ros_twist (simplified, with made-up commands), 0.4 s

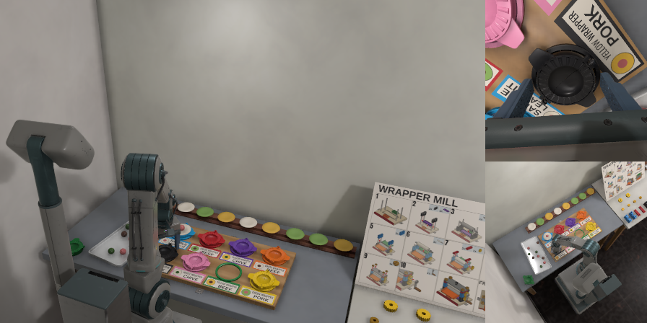R 353 110 42, 3 5 -100, -77 64 1, 88. Base. Camera -743 -559 1071, 84 29 -46, 34 -94 3

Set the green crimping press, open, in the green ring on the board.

twist: {linear: {x: -0.025, y: 0.099, z: 0.100}, angular: {x: -0.02, y: -0.01, z: 0.02}}
gripper: {position: 0.088}
cmd_vel: {linear: {x: 0.000, y: 0.000}, angular: {z: 0.000}}
